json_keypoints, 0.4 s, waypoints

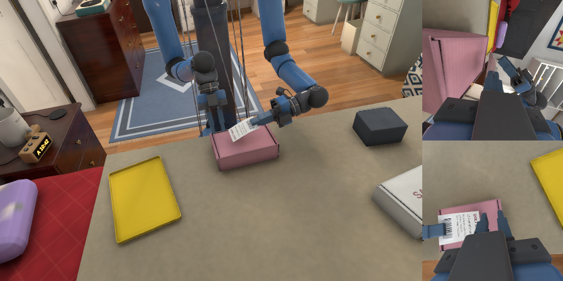R 542 -75 154, 59 4 -81, 7 -100 0, 23. L 530 53 141, 8 -98 -21, 2 -20 98, 0. Base. Camera 1227 -103 716, -75 0 -66, 12 98 -14
{"right": {"points": [471.9, -79.4, 250.6, 540.9, -53.3, 153.5, 543.9, -96.2, 153.6]}, "left": {"points": [521.0, 170.4, 165.6, 530.2, 51.3, 150.9, 529.8, 55.4, 131.1]}, "base": [0.0, 0.0, 0.000]}

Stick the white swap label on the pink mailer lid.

{"right": {"points": [470.2, -39.1, 235.4, 539.1, -12.3, 138.5, 542.4, -55.2, 138.5]}, "left": {"points": [520.2, 173.1, 131.1, 529.8, 54.0, 116.3, 529.5, 58.0, 96.7]}}
